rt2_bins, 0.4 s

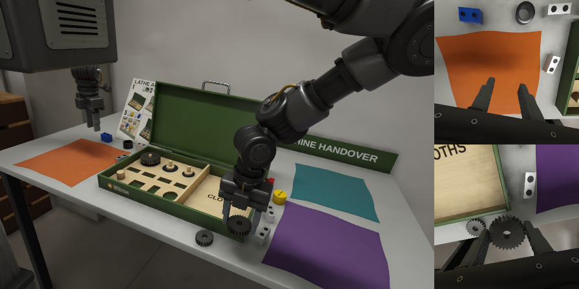R 174 -441 87, 1 0 -100, -16 -99 0, 60. L 453 172 132, 0 0 -100, -41 -91 0, 41. Base. Camera -266 -445 491, 89 16 -42, 22 -97 10

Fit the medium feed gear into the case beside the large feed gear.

0 170 172 134 128 129 158 135 128 128 128 128 128 128 160 128 128 128
